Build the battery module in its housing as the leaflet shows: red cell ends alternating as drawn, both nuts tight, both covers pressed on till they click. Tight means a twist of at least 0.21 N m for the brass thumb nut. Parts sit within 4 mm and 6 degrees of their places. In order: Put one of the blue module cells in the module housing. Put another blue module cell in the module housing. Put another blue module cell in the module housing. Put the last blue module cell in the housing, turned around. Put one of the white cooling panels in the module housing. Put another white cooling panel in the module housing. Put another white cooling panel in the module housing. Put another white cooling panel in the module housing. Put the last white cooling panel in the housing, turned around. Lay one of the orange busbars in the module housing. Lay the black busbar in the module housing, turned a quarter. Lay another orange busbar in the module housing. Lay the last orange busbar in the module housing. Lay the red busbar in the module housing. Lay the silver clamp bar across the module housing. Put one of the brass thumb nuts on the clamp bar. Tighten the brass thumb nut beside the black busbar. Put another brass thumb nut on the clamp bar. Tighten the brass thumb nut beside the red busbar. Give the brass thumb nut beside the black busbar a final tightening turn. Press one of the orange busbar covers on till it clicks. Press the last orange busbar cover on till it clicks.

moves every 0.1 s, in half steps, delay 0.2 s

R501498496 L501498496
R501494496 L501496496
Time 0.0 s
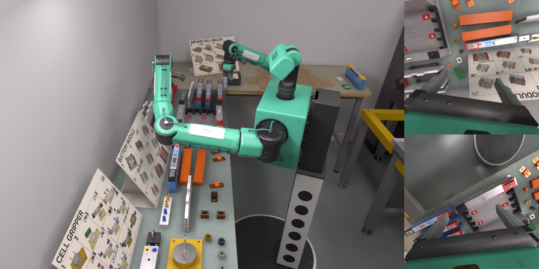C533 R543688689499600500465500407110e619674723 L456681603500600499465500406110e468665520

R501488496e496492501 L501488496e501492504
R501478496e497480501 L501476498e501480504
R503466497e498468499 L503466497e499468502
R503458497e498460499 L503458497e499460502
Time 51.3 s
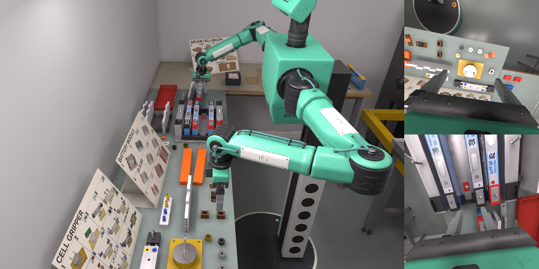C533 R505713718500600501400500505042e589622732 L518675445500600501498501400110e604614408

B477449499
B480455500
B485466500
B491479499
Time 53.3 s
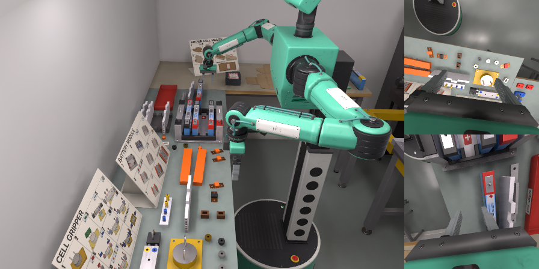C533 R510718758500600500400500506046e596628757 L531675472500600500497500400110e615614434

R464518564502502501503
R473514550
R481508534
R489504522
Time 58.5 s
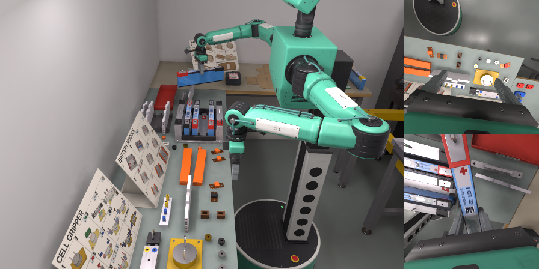C533 R501693739501600500471500596032e591626757 L530674473500600500497500400110e616614434

R504482455499534502500
R507484454500536500500
R506484456500536500500
R504484455502536501500
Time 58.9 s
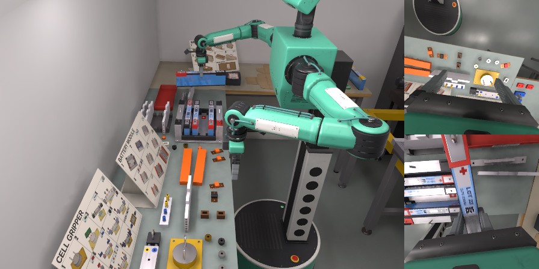C533 R502693731500600500496500600032e591627757 L530674473500600500497500400110e616615434

R506484458502534501500
R506484456500534500500
R506484456500536500500
R504482455500534500500
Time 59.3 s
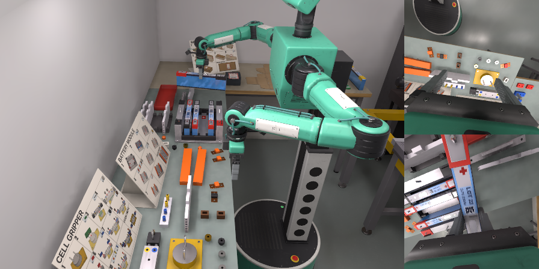C533 R502693721500600500528500596032e588628756 L530675473500600500497500400110e616615434

R504484455499534502500
R504484457499534502500
R506484458502536501500
R506484458502536501500
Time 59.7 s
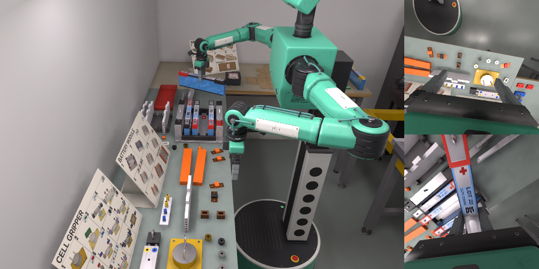C533 R503693712500600499554501584032e585630755 L530675473500600500497500400110e616615434

R504486455500534500500
R504486455498532499500
R504488455500534500500
R506488458502536501500
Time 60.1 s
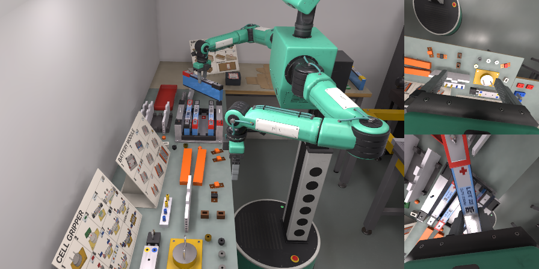C533 R503693705500600500573500568032e582632754 L530675473500600500497500400110e616615434

R506490456500534500500
R506490456498534499500
R506494456500534500500
R506496458502534501500
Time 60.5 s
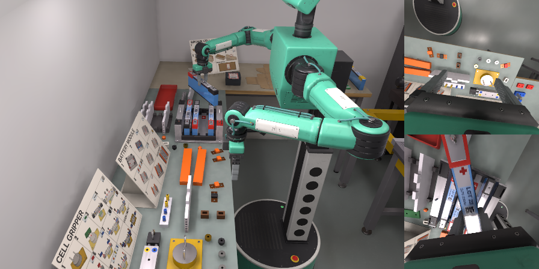C533 R504694695500600500591500542032e577637751 L530675472500600500497500400110e616615434

R506500456500534500500
R506504458498534499500e475516486
R505516460499534502500e478520484
R506530464500530500500e480524485
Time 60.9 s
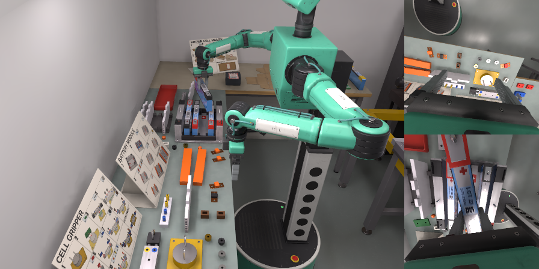C533 R504696686501600500599500515032e572641748 L530675472500600500497500400110e616615434

R508544477500518500500e487524487
R505550491e495524490
R506554500e497524489
R506554500e497520491
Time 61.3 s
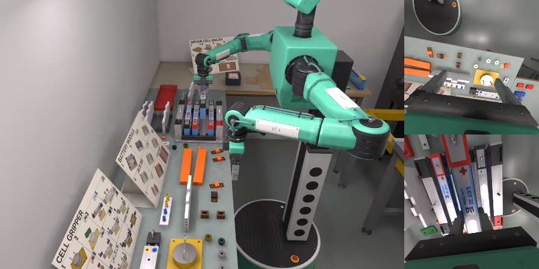C533 R505707680500600499600500496032e570646746 L530675472500600500497500400110e616615434

R504552499e495518490
R504548499e497520491
R504534499e495518490
R504516499e494510492
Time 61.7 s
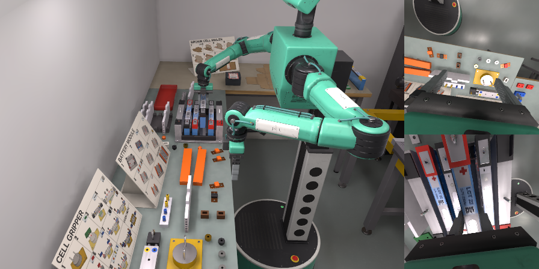C533 R505720680500600499600500497032e570650745 L530675472500600500497500400110e616614434

R503500499e495502496
Re496498499
hold
hold
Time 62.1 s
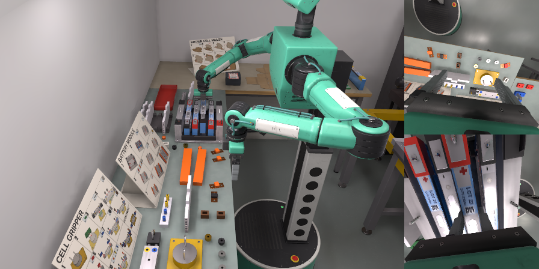C533 R505728680500600499600500497032e570653743 L530675472500600500497500400110e616614434

R504484499500502500500
hold
R504490499497502501500
R505494497
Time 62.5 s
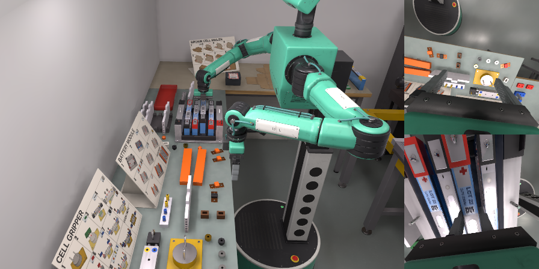C533 R505727680500600499600500496032e570653743 L530675472500600500497500400110e616614434

R507496498497502501500
R505496497
R504496499
R503496499
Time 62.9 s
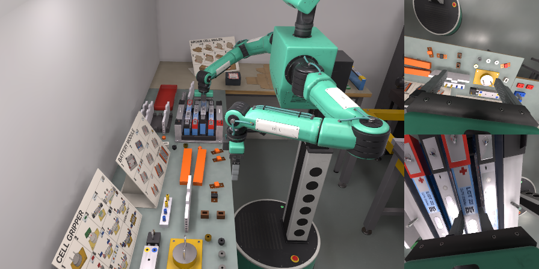C533 R505729680499600497600500495032e571654743 L530675472500600500497500400110e616614434

R503496499
R503496499
R504496499
R505498497
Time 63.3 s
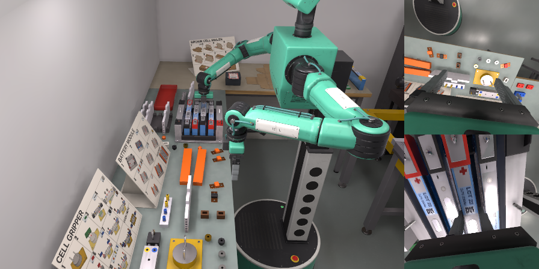C533 R505732680499600497600500495032e571655743 L530675472500600500497500400110e616614434

R503496499
R503496499
R503496499
R503496499
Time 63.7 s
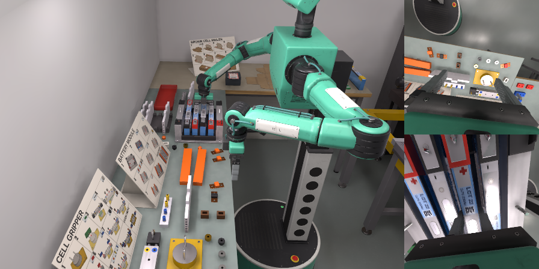C533 R505734680499600497600500495032e571656743 L530675472500600500497500400110e616614434

R503496499
R503496499
R504496499
R503496499
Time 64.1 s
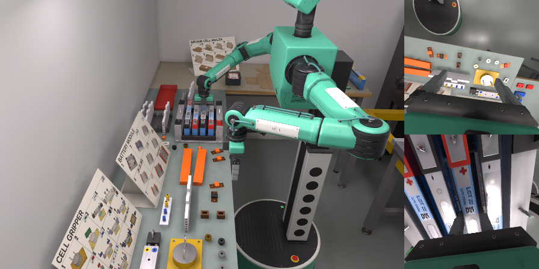C533 R505737680499600497600500495032e571657742 L530675472500600500497500400110e616614434

hold
hold
hold
R503486499500500500500
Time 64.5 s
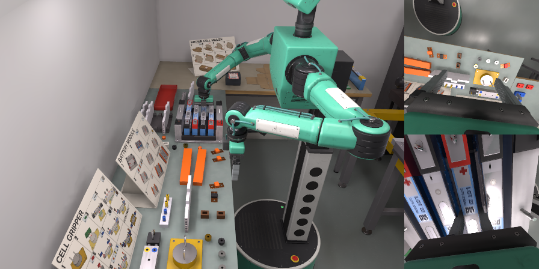C533 R505738680499600498600501495032e571657742 L530675472500600500497500400110e616614434

hold
hold
R502486501
R503484499
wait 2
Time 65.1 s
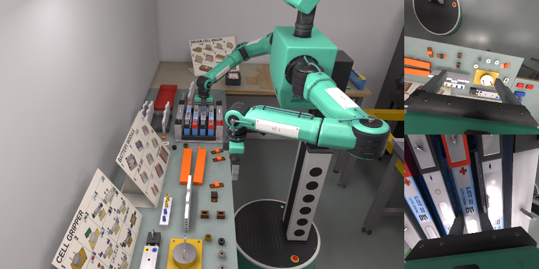C533 R505738680499600498600500495032e571657742 L530675472500600500497500400110e616614434

hold
R504486499500500500514
R504500499500500500507
R504508499497500501500
R506510500
hold
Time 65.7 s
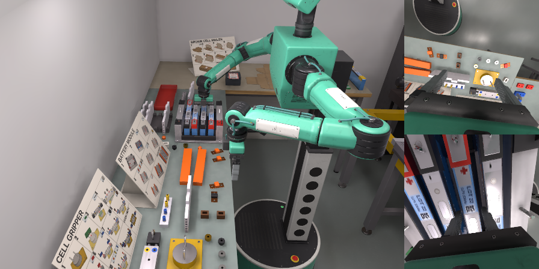C533 R505737680499600498600501495044e571657742 L531675472500600500497500400110e616614434

hold
hold
R504490501
R504458501
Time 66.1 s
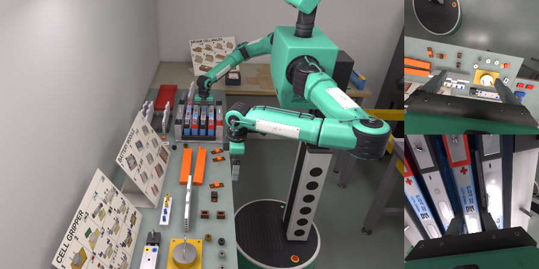C533 R505737679498600497600501495039e571657742 L530675472500600500497500400110e615614434

R496426501
R482402503
R453402503501500498497
R422422502503500499496
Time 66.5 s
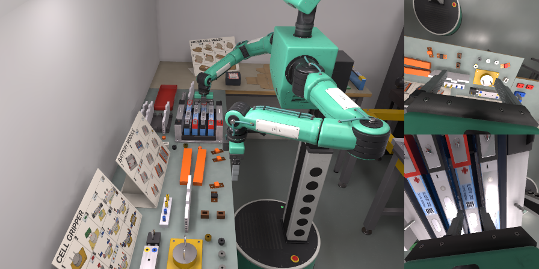C533 R504727679498600497600501495039e571653744 L531675472500600500497500400110e615614434

R399450500
R386470502503500499497e420500455
R383484504
R383492504502502501500
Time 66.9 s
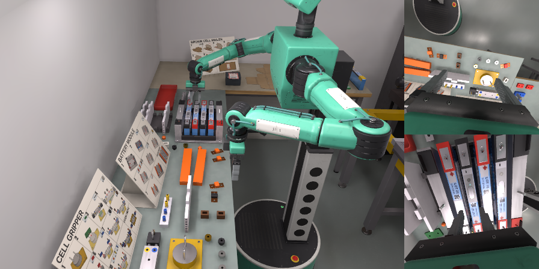C533 R487712680499600498600500495032e557652737 L530675472500600500497500400110e615615434

R387502505504502501500
R389508505504500501497
R406516505
R423520504
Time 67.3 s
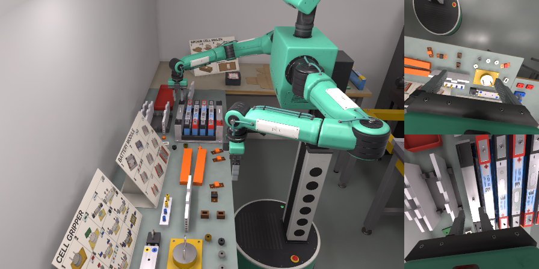C533 R462712680501600499600499494029e541652723 L530675472500600500497500400110e615615434

R451524503
R473522504503500503500
R492518504
hold
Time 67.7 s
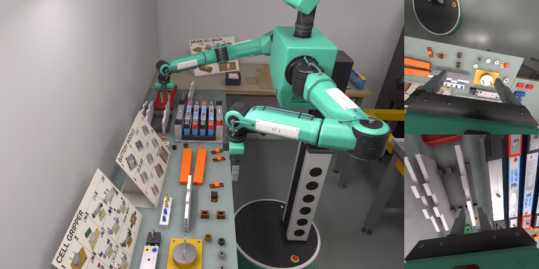C533 R447716680501600499600499495029e533653713 L530675472500600500497500400110e616615434

hold
hold
hold
hold
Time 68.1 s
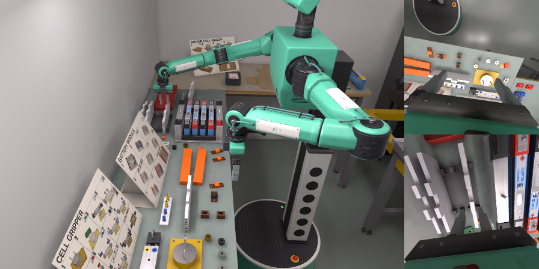C533 R446718680500600501600500495029e533653713 L530675472500600500497500400110e616615434

R503498503
R503498505
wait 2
R502502501
R503518499
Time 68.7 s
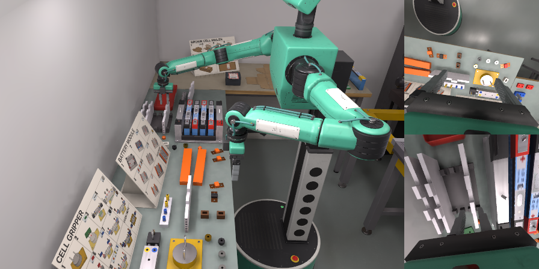C533 R446718680500600501600500495029e533653713 L530675472500600500497500400110e616615434

R506534496497500501500
R506542496
R504542499
R504538499
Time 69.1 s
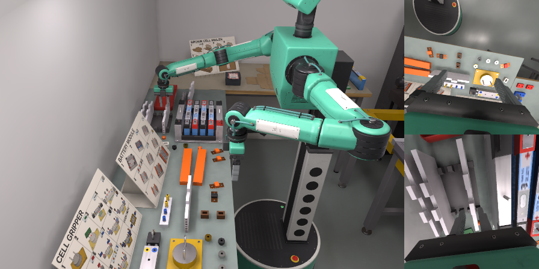C533 R446723680499600500600500495029e533655712 L530675472500600500497500400110e616615434

R502532501
R502524501
R503516503
R503506503
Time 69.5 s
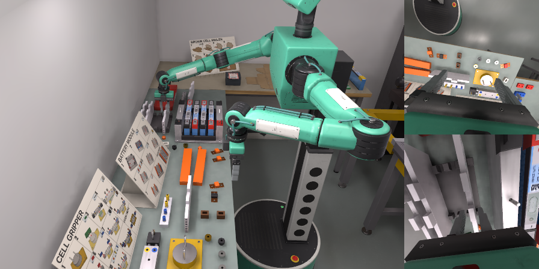C533 R446732679500600499600500495029e533659709 L530675472500600500497500400110e616615434

hold
R502498501
R502498501500500500471
hold
hold
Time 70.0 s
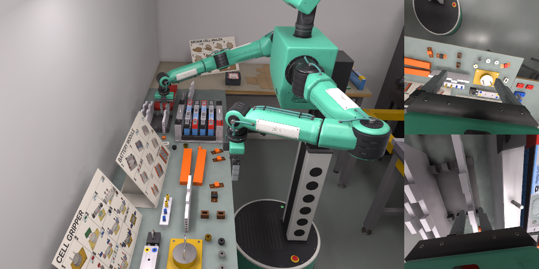C533 R446733679499600500600501494029e533659709 L530675472500600500497500400110e616615434

hold
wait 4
R502468501
R502436501
R503402503
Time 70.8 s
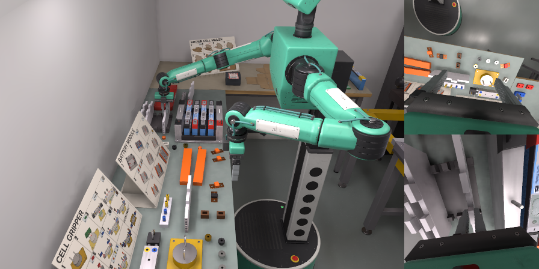C533 R447732679500600500600500495013e533659710 L530675472500600500497500400110e616615434

R513386500
R527376496
R545382492
R571404488
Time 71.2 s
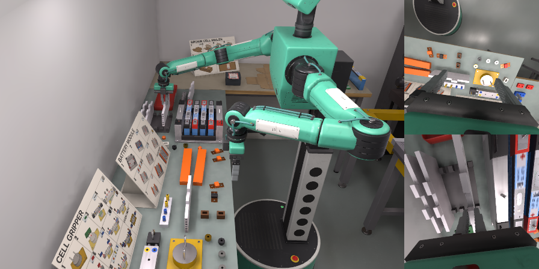C533 R447715679499600500600501495013e534653715 L530675472500600500497500400110e616615434

R592428482499500497500
R606464480
R603496481
R569532489
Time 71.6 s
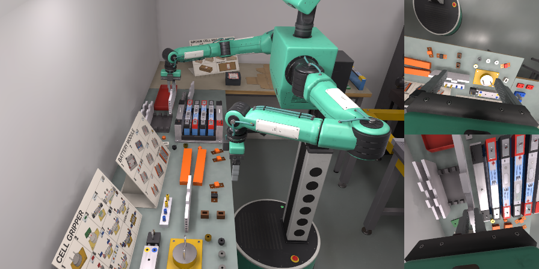C533 R464693676499600500600501495013e543646728 L530675472500600500497500400110e616615434

R534554494
R511554499
R502536501
R504516501
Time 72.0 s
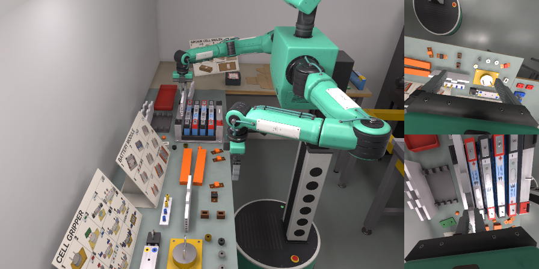C533 R476701674500600499600500495013e549650731 L531675472500600500497500400110e615615434

hold
hold
hold
hold
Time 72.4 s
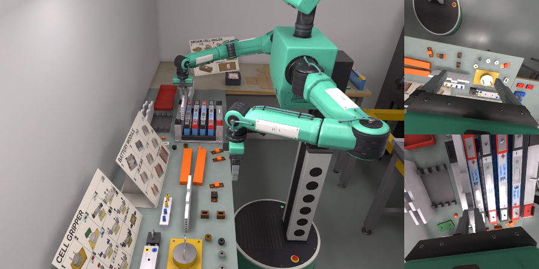C533 R476704674500600499600500495013e549651731 L530675472500600500497500400110e616615434

hold
R502500501
R504504499
R504506499499500502500
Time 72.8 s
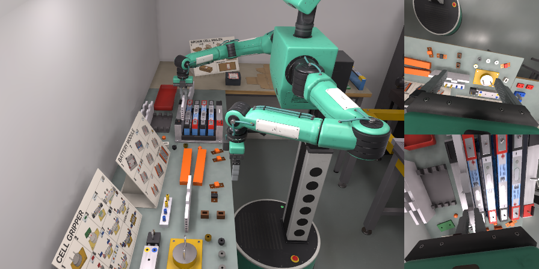C533 R476704674500600499600500495013e549651731 L530675472500600500497500400110e615615434

R504506499
R504508501
R504508501498498499500
R504508501
